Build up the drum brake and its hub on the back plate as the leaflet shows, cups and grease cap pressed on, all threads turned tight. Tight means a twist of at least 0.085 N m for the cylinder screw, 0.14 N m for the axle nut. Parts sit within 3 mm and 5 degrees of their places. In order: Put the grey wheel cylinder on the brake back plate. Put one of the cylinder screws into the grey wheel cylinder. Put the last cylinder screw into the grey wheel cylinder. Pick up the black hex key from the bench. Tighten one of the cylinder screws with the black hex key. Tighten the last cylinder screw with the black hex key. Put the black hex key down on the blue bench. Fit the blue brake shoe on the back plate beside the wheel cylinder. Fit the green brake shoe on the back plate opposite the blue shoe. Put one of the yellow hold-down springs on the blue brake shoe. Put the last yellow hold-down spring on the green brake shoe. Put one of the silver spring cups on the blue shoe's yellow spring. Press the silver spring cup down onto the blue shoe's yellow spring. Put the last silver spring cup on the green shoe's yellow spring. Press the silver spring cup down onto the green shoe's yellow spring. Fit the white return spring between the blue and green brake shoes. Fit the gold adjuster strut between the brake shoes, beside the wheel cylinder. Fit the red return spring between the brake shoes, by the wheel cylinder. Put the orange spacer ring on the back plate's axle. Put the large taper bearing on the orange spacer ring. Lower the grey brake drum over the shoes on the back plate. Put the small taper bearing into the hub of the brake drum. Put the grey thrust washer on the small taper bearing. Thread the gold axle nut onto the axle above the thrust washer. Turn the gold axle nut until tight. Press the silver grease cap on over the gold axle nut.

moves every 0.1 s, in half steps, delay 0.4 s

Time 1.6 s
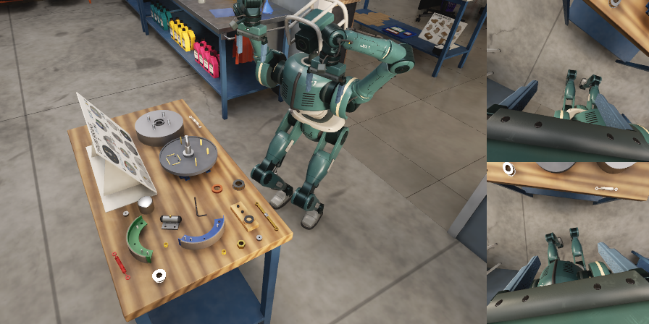C542 R509646576499600500424500565110e501622644 L572656518500600500424500565110e640629536

hold
R500496500 L500496500
R500486500e500486500 L500486500e500486500
R500474500e500470500 L500474500e500472500
R500462500e500460500 L500462500e500460500
R500450500e502458498 L500450500e498456500
R500448500e501456496 L500448500e496456503
R500454500e502458498 L500454500e498458500
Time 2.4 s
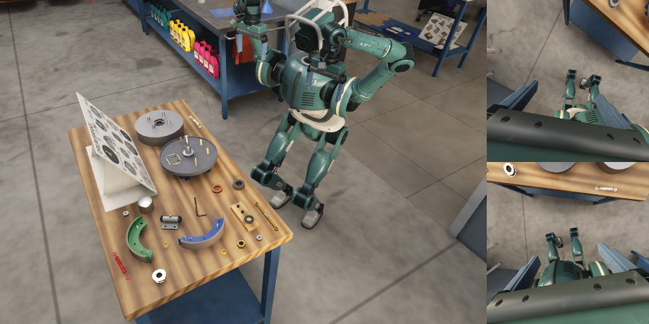C542 R509644576500600500424500565110e502621644 L572654517500600500424500565110e639628536

R500458500e500458500 L500458500e500458500
R500460500e500458500 L500460500e500458500
R500460500e500460500 L500460500e500458500
R500460500e500460500 L500460500e500460500
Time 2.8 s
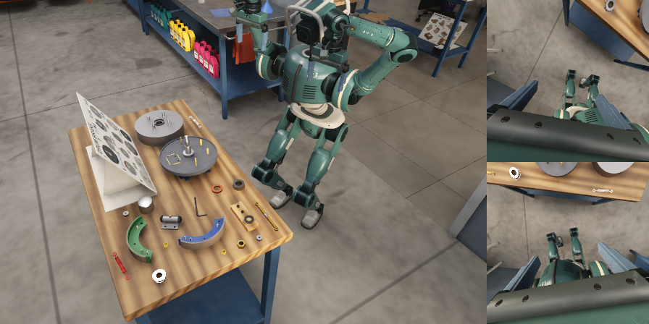C542 R509633576500600500424500565110e502613643 L572644517500600500424500565110e639619537

R500460500e500460500 L500460500e500460500
R500458500e500460500 L500458500e500460500
R500460500e500460500 L500460500e500460500
R500462500e498458500 L500462500e502460500
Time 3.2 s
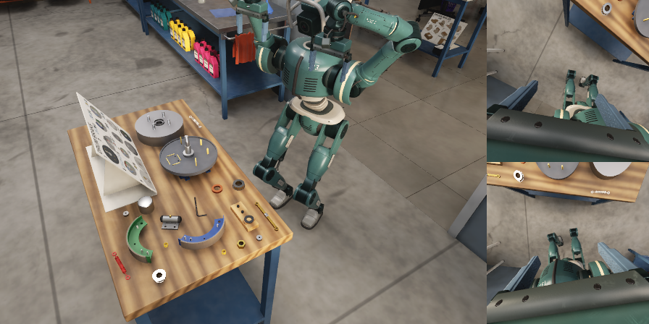C542 R509624576500600500424500565110e502604643 L572635517500600500424500565110e639610537

R500462500e498458502 L500462500e502460500
R500464500e498458502 L500464500e504460499
R500474500e497464505 L500474500e504466497
Re499480504 Le504482497
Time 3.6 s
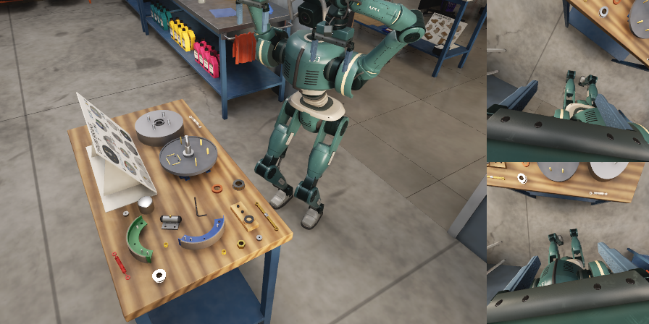C542 R509616576499600500424500565110e502595643 L572626517500600500424500565110e639601537

R500498500
hold
hold
hold
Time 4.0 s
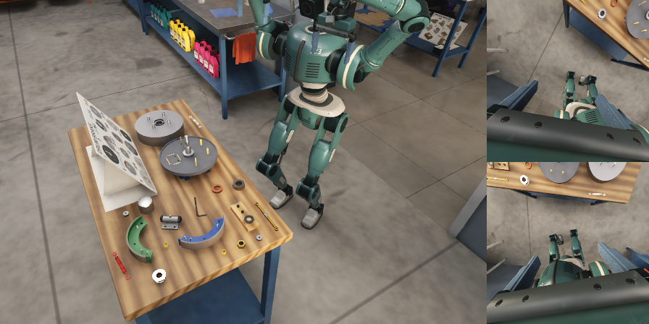C542 R509609576499600500424500565110e502586644 L572620518500600499424500565110e639593536

hold
L502498500
L505498495498498502500
L512496488497496505500
L519494482495494507500
L524494477496492509500e530506509
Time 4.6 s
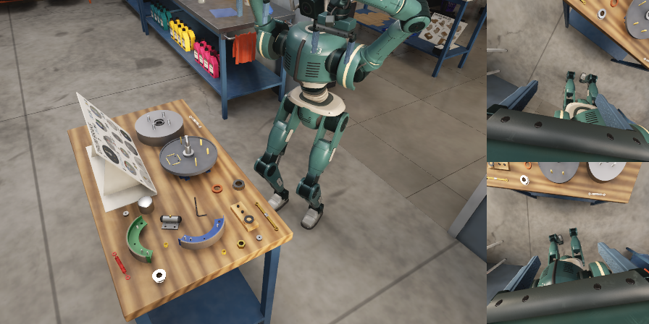C542 R509609576500600500424500565110e502586644 L572620517500600500424500565110e640592536

L531494472494490511500e537508512
L537492467492490514500e545514510
L544492461491488516500e552522509
L549496458489486518500e556526508
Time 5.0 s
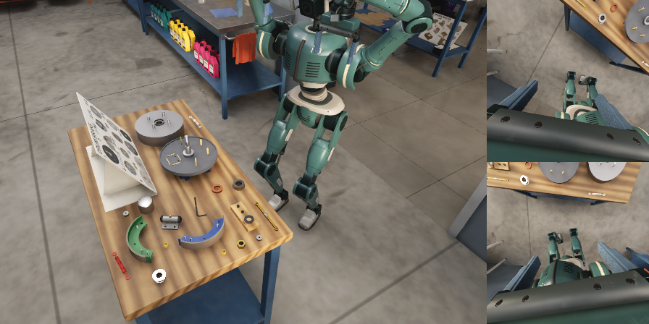C542 R509609576500600500424500565110e502586644 L575619515497600497422499563110e643593536

L553498456489486520500e561534509
L556502453490486522500e563540509
L560506450490486522500e564548507
L558512451490488524500e564554503
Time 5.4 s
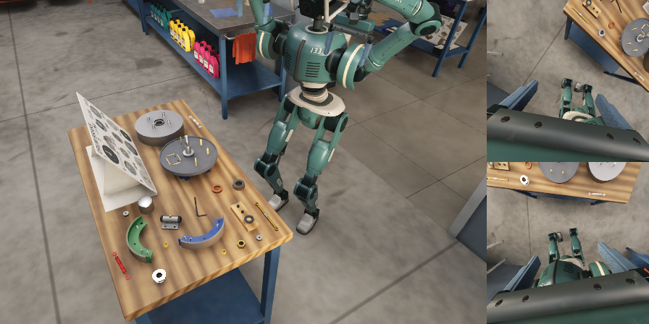C542 R509609576500600500424500565110e502586644 L582618508487599491418494557110e652596538

L554518449490490524500e559562499
L548524451490492524500e554570496
L538530450488494525500e549576491
L526534453489496526500e542582484
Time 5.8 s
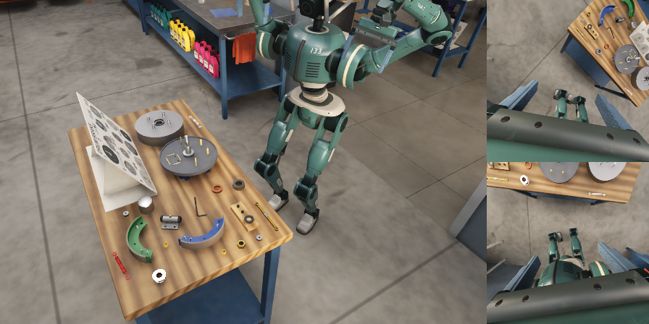C542 R509609576500600500424500565110e502586644 L595618498472594482414484549110e666605540

L510536455489500526500e531584478
L492538459488504525500e517582472
L476540458490508522500
L465546454494512521500
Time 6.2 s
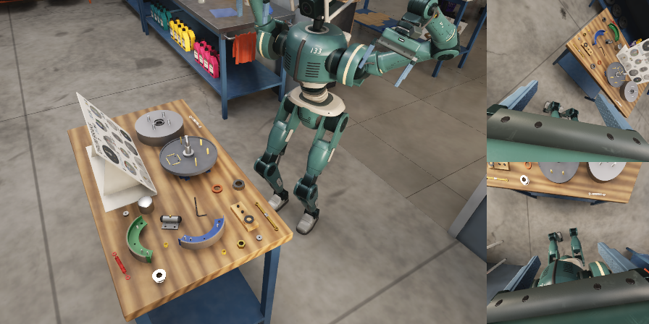C542 R509609576500600500424500565110e502586644 L605623488456586473416471545110e678620539

L460562446503514518500e477586443
L457580441512516510500e460576436
L450596440519520503500e448564438
Re498498502 L440606448520522496500e440554438
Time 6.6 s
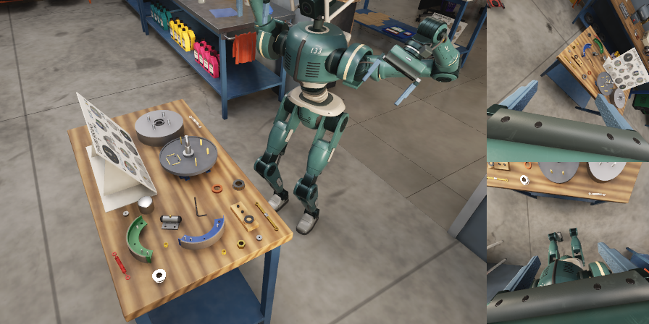C542 R509609576500600500424500565110e502586644 L604632478440574468423460550110e682638533

L430602462517524493500e435540443
L420598474514526489500e424530443
L416594483512528486500e422520449
L411588492507530482500e416508452
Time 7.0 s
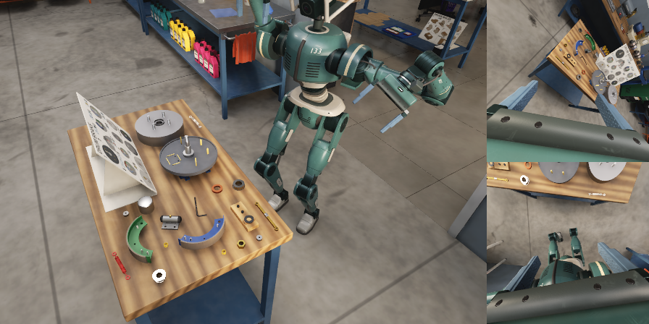C542 R509609576499600500424500565110e502585644 L594648466431570482434450556110e674655519

L413578502502530479500e413504459
L420568507500528478500e417494466
L428560507498528476500e418484472
L434550508493528475500e416480477
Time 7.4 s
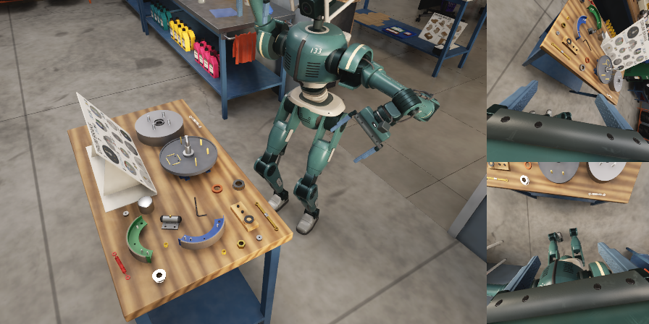C542 R509609576499600500424500565110e502586644 L578670459435576504442447562110e658662508

L442538507489526476500e424476483
L452530505487524476500e431472488
Re498498502 L462522501487522476500e432468494
L469514498485518476500e441466499
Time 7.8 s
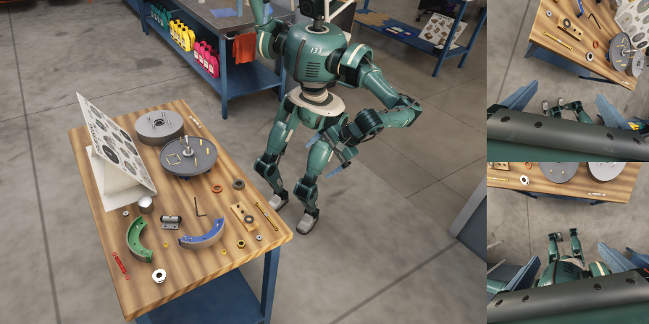C542 R509609576499600500424500565110e502586644 L560685460451585518450456574110e639661500

L475506494484516479500e443468500
L480498491484516479500e446466504
L486494490486512480500e454470506
L488490490487510484500e463472507
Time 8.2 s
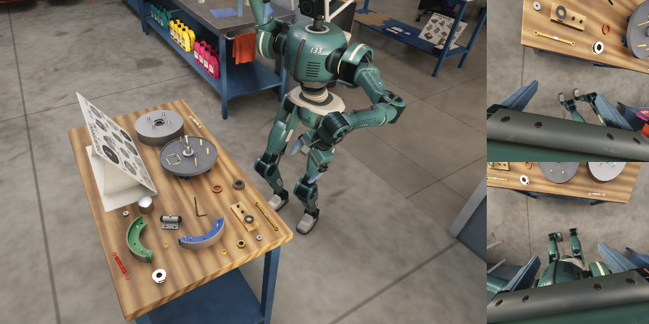C542 R509609576499600500424500565110e501585644 L549692461471594518458471586110e623655497

L492492491487510486500e469478506
L494490491490508488500e473480507
L497490492492506489500e477484506
L497490494493504493500e487488504
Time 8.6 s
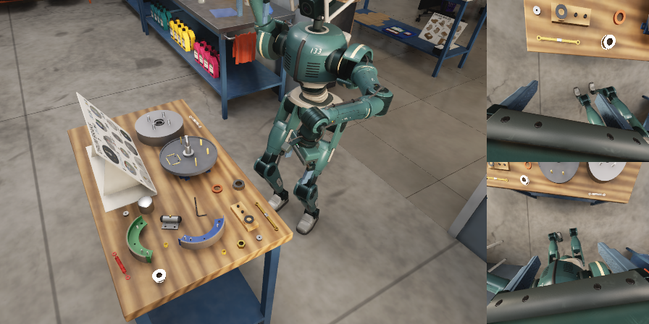C542 R509609576499600500424500565110e502586644 L545692459488599509465487593110e612648498

L497496496495502497500
L500498498
hold
hold
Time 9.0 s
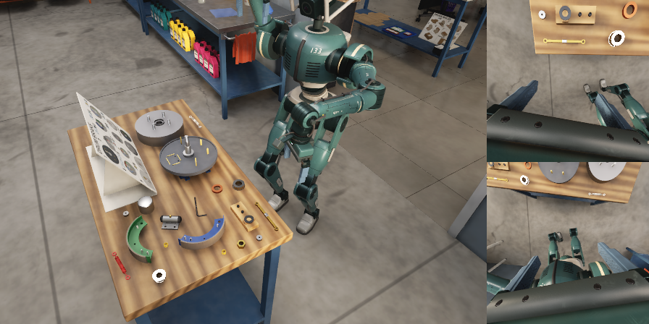C542 R509609576499600500424500565110e502586644 L543690457498600502470498595110e606644499

R487518508500502500500e473512509 L500500500500500498460
R471540518500506500500e453522523 L500500500500500498460
R454560525500508500500e439532534 L498500500500500500460
R449572530500508500500e434538541 L500498500500500500460
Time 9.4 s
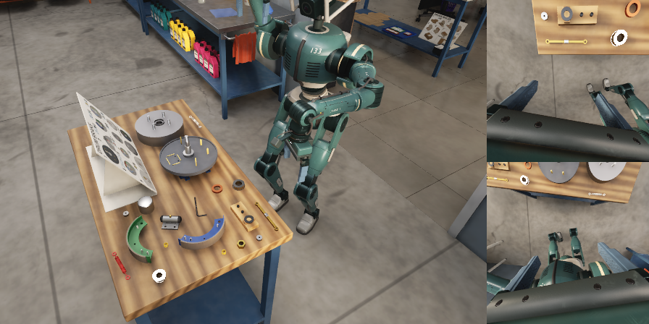C542 R509609576499600500424500565110e502586644 L543689457500600500471500596110e605643499

R445578532500510500500e441540545 L502500500500500500460
R443580533500510498500e441548543 L500500500500500500460
R443578533500510498500e440554539
R443578533500510500500e450552540
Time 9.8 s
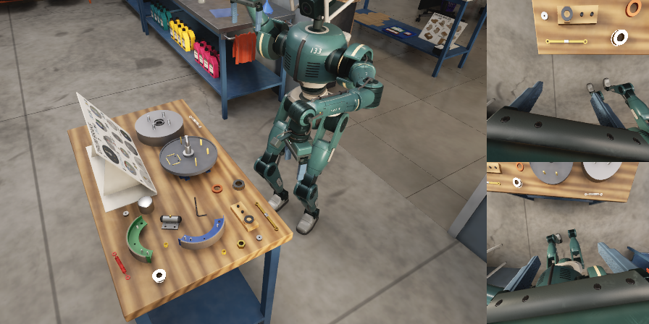C542 R502619580499600500427499568110e493590648 L543689457500600500471500596088e604643500

R443580533500510502500e461548542
R443580533500510500500e458558538
R443578533500510500500e458566536
R443578533502510500500e466562535
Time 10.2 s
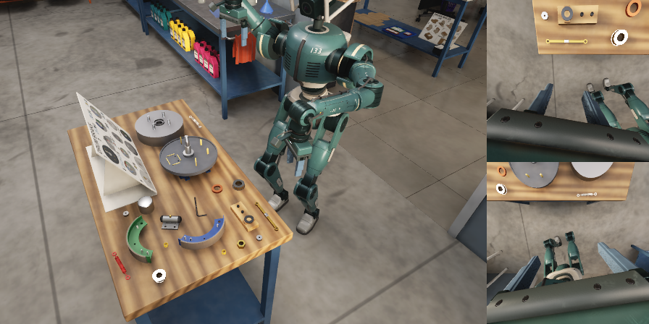C542 R489636587500600500432500573110e480600658 L543689457500600500471500596052e604643500

R443580533502510500500e474558537
R443580533500510500500e481554538
R443580533500510500500
R443580533500510500500e482568534
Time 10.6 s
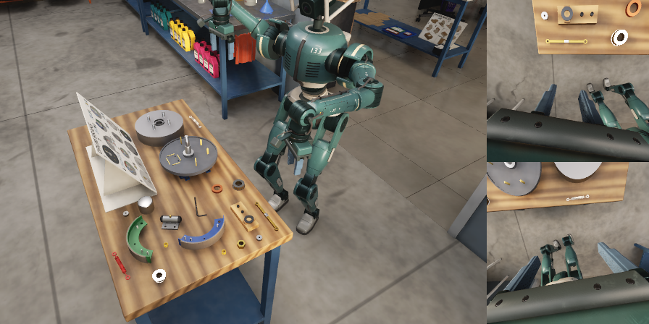C542 R477653594500600500438500578110e471613666 L543689457500600500471500596043e604643500

R445578532500508502500
R447574530500508502500
R458558524500508500500
R469542518500506500500e497536515
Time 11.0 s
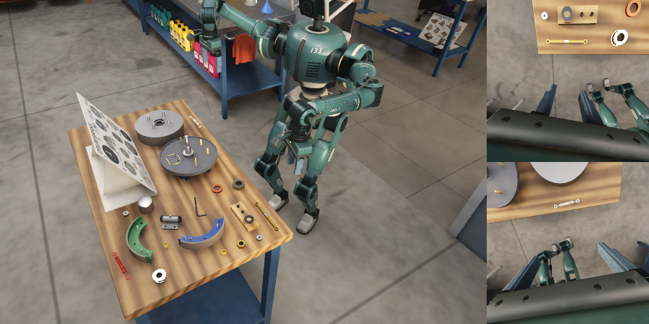C542 R464671601501600500444500583110e466625674 L543689457500600500471500596043e604643500

R483522509
hold
hold
hold
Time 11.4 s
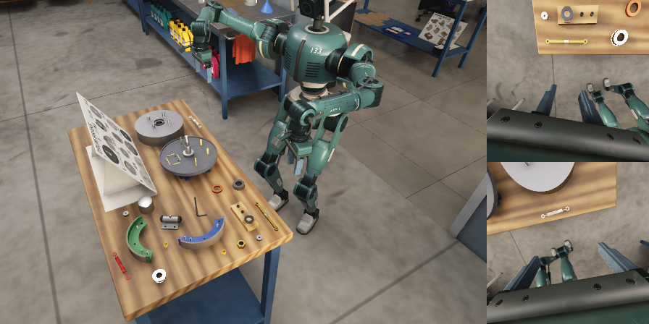C542 R454685607501600500449500586110e464637680 L543689457500600500471500596043e604643500

hold
B507500495
B518500487
B531500478
B542499471
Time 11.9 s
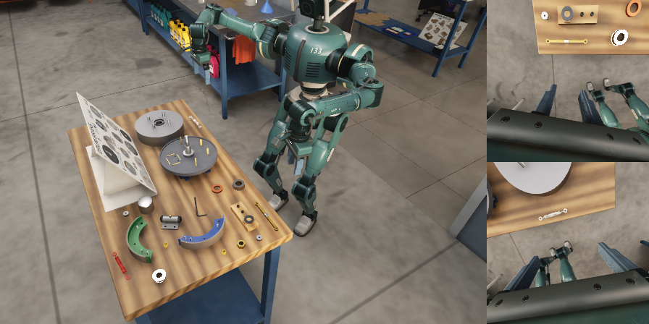C542 R453687607500600500449500586110e464640681 L543689457500600500471500596043e604643500

B551498465
B559498459
B563498456
B565498455
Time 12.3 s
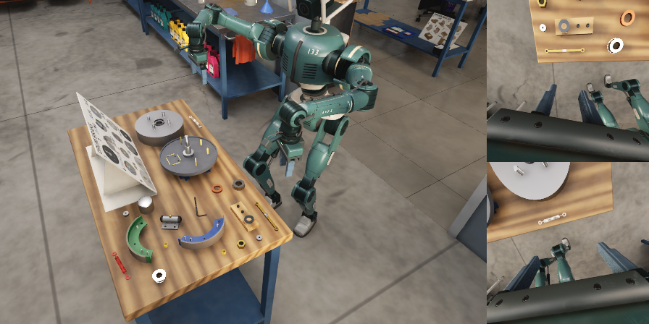C542 R448686607500600500452500588110e461640680 L533689453500600500474500597043e596643494

B563498455
L500500502 B559498458
B552498463
B545498468
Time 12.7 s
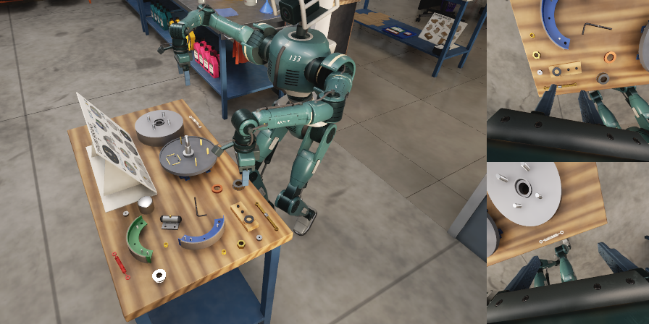C542 R430687605500600500463500593110e452640677 L496689443500600500486500599043e564643476

B534499476
B522500484
B509500493
hold
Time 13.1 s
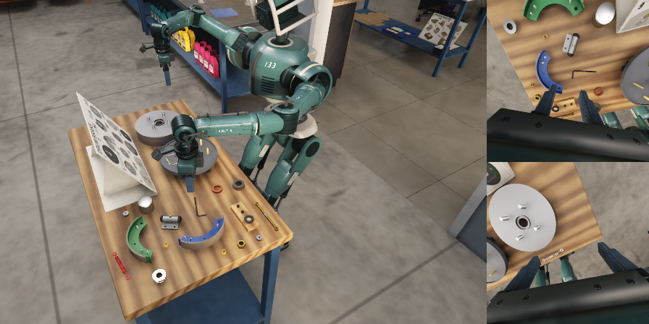C542 R411687606500600500475500597110e442640674 L456689437500600500498500600043e527643461

hold
hold
hold
hold
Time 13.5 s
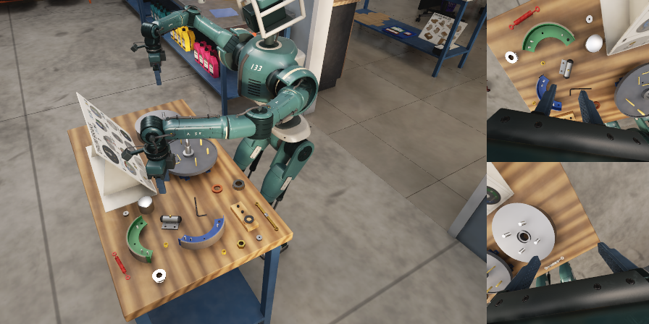C542 R403687608500600500480500598110e438640674 L440690436501600500503500600043e512643456

hold
L498522500
L498550500
L496576499
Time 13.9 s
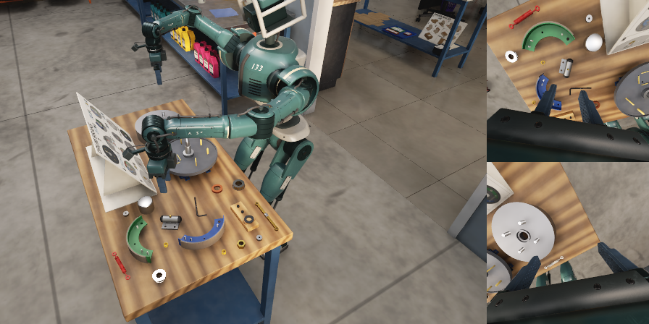C542 R404687608500600500480500598110e438640674 L440689436500600500503500600043e512643456

L496590499
L496596501
L496590501e496534501
L496570499
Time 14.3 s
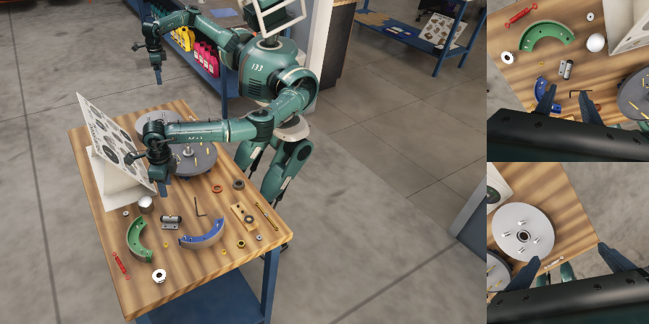C542 R404687608500600500480500598110e438640674 L440696436500600500503500600043e512645456

L496550499
L498526500
hold
L500500500
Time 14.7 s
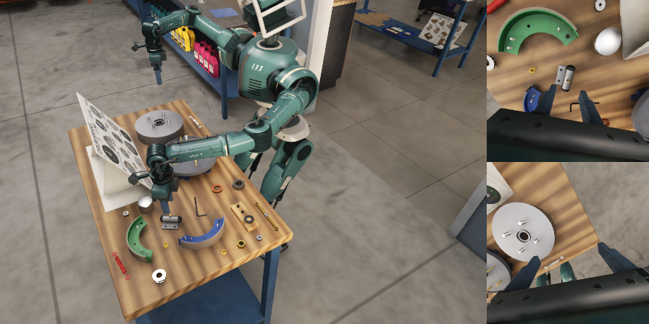C542 R404686608500600500480500598110e438640674 L439716436500600500503500600043e511654455

hold
hold
L500516502500502500500
L502530502
L502538502
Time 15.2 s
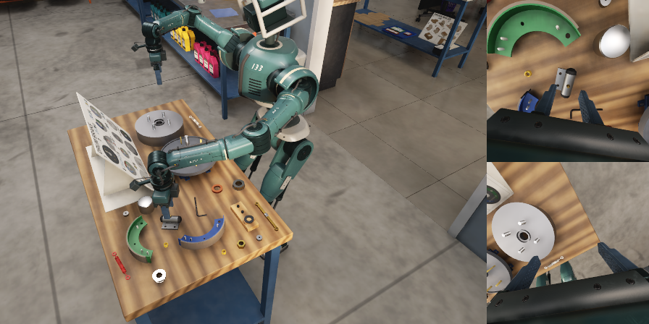C542 R404687608500600500480500598110e438640674 L439721436500600500503500600043e511657456

L500538502
L500536502
L500530500
L500518500
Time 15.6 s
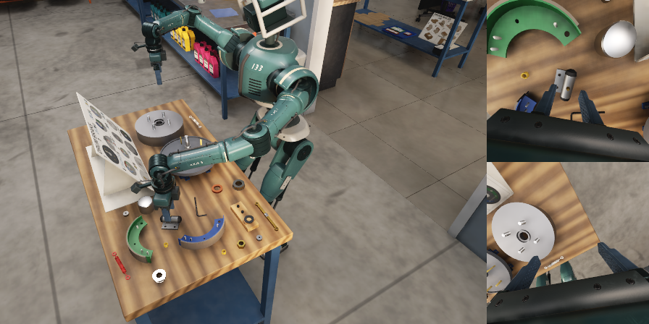C542 R404687608500600500480500598110e438640674 L439725436500600500504500600043e511659456

hold
L500500500
L500500498500500500460
L500500498500500500460
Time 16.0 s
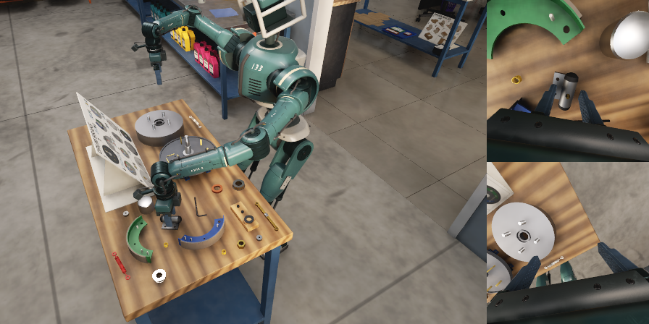C542 R404687608500600500480500598110e438640674 L439732436500600500504500600043e510663456

L500500500500500500460
hold
hold
hold
hold
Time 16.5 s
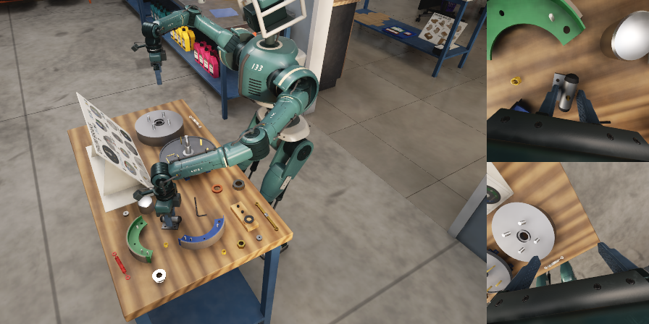C542 R404687608500600500480500598110e438640674 L439732436500600500504500600031e510663457

hold
hold
hold
L502500500
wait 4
L499474506500486500500
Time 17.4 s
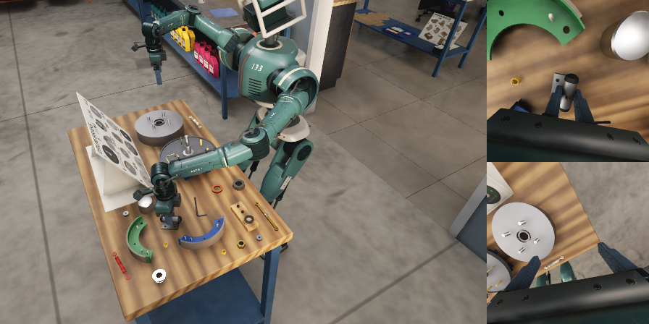C542 R404687608500600500480500598110e438640674 L439732436500600500504500600023e510663457

L497450517500470500500
Re500500500 L493440540500454502500e509464492
L491446563500442500500e507468495
L491456573500432500500e502474498
L489468575502428500500e492478503
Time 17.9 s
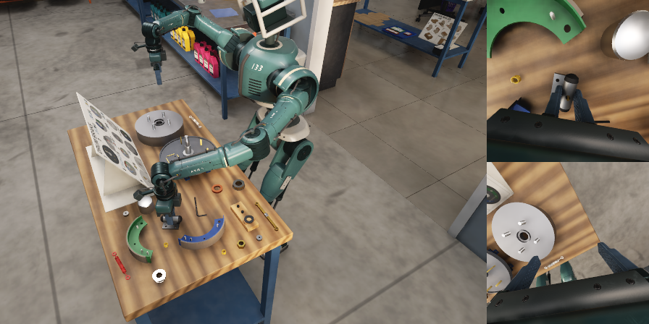C542 R404687608500600500480500598110e438640674 L439731437500600500500500600023e510662456

L488476581502424500500e487482506
L486476592502424500500e482482511
L486476600500426500500
L486478602500426498500
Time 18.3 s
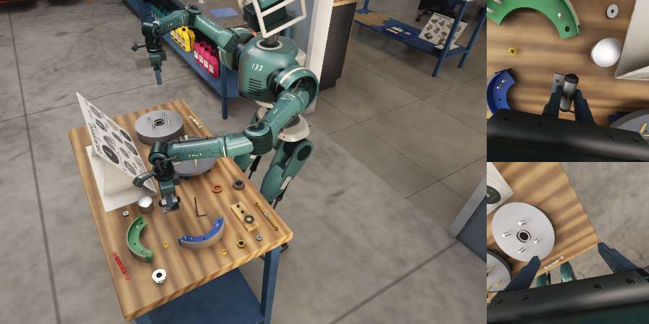C542 R404686608500600500480500598110e438639674 L437720448500600499461500592023e512656455

L486478600502424500500
L487484596502424500500
L489488585500426500500
L488492581500426500500e465484529
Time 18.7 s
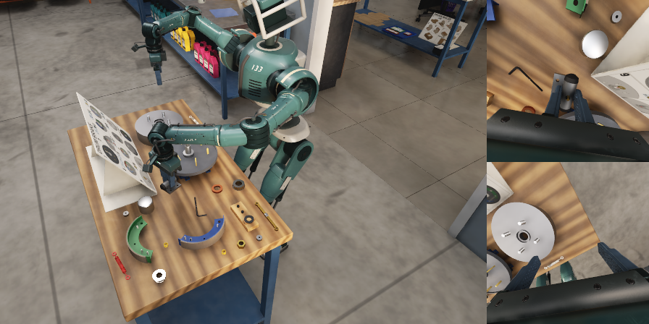C542 R404687608500600500480500598110e438641674 L435715467500600499418500558023e509652457

L489500575500430500500
L491508571500434500500
L493524552500446498500
L496530531500460500500
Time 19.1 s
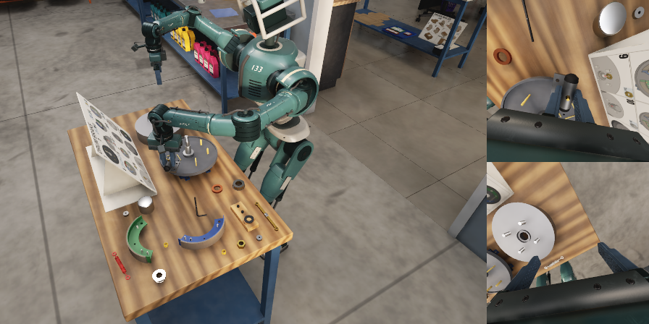C542 R404687608500600500480500598110e438640674 L431712488500600500400500506023e502650462

L498520513502478500500
L501506504502492500500
hold
hold
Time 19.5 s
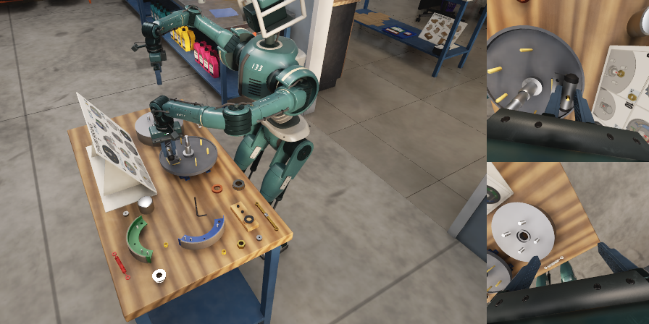C542 R404687608500600500480500598110e438640674 L429714502500600499409500459023e495649468

hold
L498500500498500502500
L498502502497500505500
L500506502
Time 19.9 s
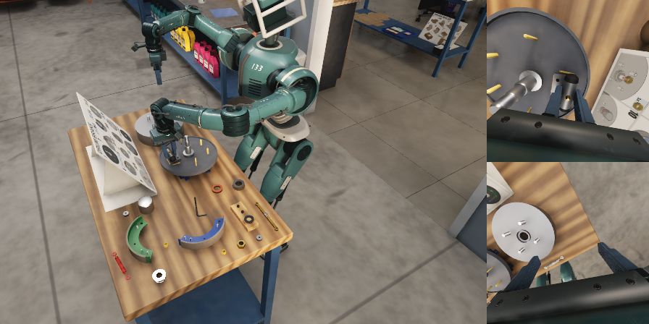C542 R404687608500600500480500598110e438640674 L429717504500600500413500450023e495650469

L500510500
L500512500
L500510500
L500506500
hold
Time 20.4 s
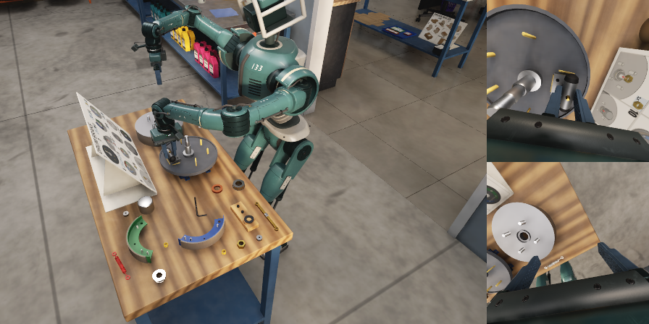C542 R404687608500600500480500598110e438640674 L429717504498600498413498451023e495650469

hold
L500502500500500500510
L500502500500500500509
hold
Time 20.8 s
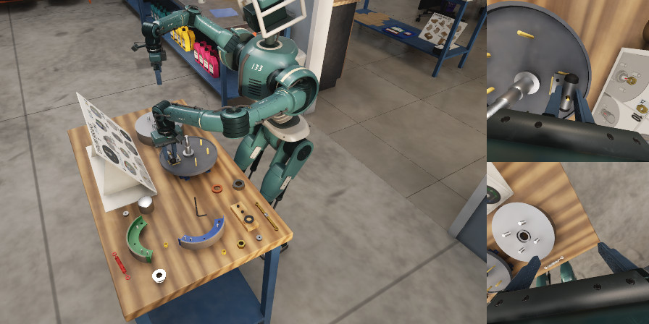C542 R404687608500600500480500598110e438640674 L429720504498600499413498450023e494652469

hold
L500486500
L500460500e504474499
L516448487500502500500
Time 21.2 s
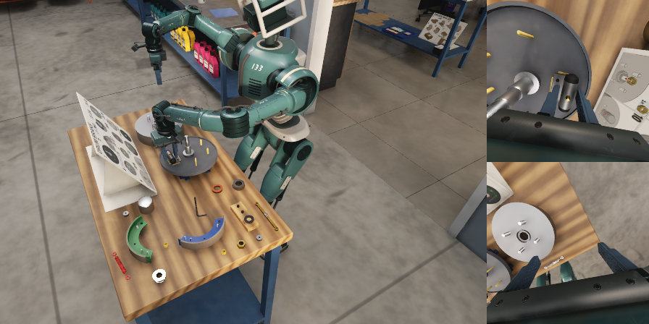C542 R404687608500600500480500598110e438640674 L429720504499600499413498450032e494652469

L544456465500508500500
L570474447500514500497
L582490436500520500500
L587502431502522498496e589496443
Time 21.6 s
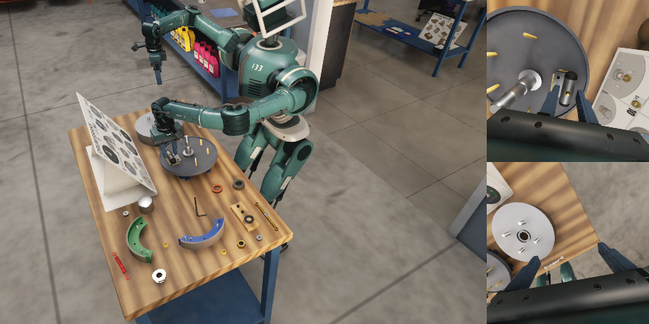C542 R404687608500600500480500598110e438640674 L429714504498600499413498451032e495650469

L587510431502520498500
L587510431500518498500
L589512431500518498500
L587512433500516498500
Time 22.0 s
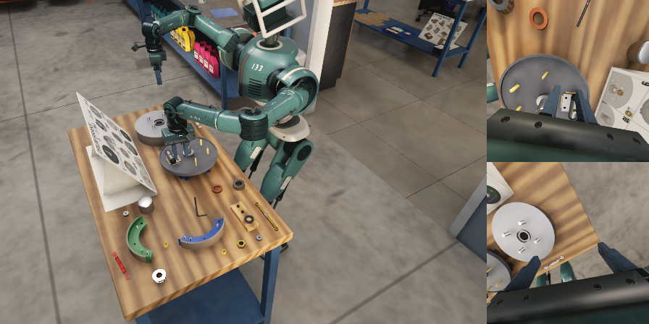C542 R404687608500600500480500598110e438640674 L444710492498600499408498461028e508646458

L587512433500516498500
L585510432500518498496e601506488
L587512431500518498500
L585514434500518498500
